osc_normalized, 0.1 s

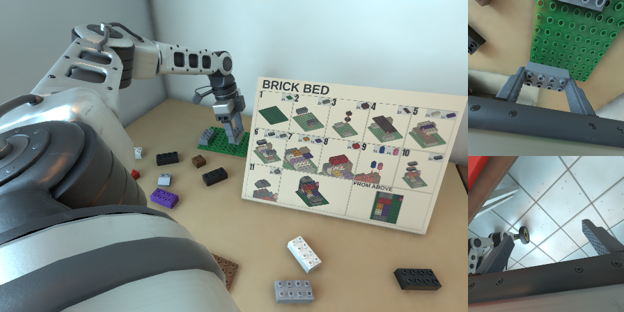R 379 -530 184, 0 0 -100, 0 -100 0, 110. L 436 544 63, 14 -20 -97, 80 60 -1, 62. Base. Head 54 40. Camera 90 69 470, 44 62 -65, 81 -58 0

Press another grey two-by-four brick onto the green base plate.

[0.000, 0.000, 0.000, 0.000, 0.000, 0.000, -1.00, 0.029, -0.008, -0.051, 0.002, -0.001, 0.008, 0.05, 0.000, 0.000, 0.000, 0.000, 0.000]
